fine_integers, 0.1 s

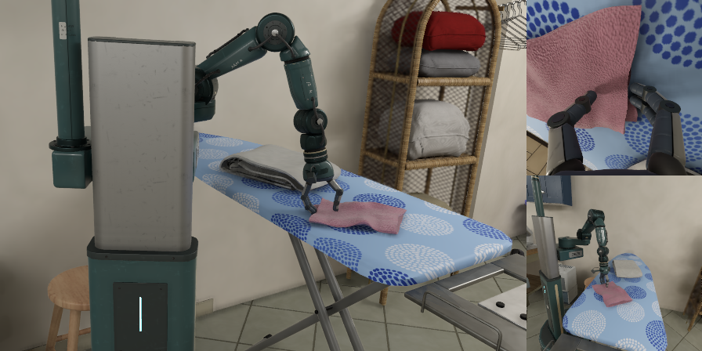R 114 -426 920, -7 -22 -97, 29 93 -24, 43, tips 0 -30 122, 10 27 123, -10 27 123. Camera -1167 -163 1385, 95 -8 -29, -6 -100 6
11366,-42559,91952,-4654,-30479,3638,4328,0,-3044,12221,967,2703,12270,-967,2744,12259

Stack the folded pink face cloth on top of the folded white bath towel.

11264,-42557,91803,-4641,-30441,3805,4690,0,-3021,12218,967,3090,12365,-967,3053,12355
